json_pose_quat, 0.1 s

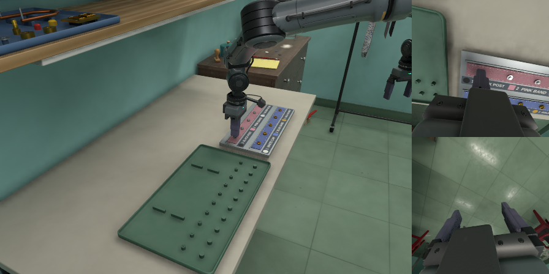R 527 -268 75, 0 0 -100, 0 -100 0, 94. L 436 508 44, 0 0 -100, 77 -63 0, 0. Base. Camera -502 835 627, 83 -19 -52, -23 -97 -1
{"right": {"position": [0.527, -0.268, 0.075], "rotation": [0.000, -1.000, 0.000, 0.000], "gripper": 0.094}, "left": {"position": [0.436, 0.508, 0.044], "rotation": [0.001, -0.904, -0.427, 0.001], "gripper": 0.000}, "base": [0.000, 0.000, 0.000]}

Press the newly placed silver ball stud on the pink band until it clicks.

{"left": {"position": [0.435, 0.508, 0.036]}}
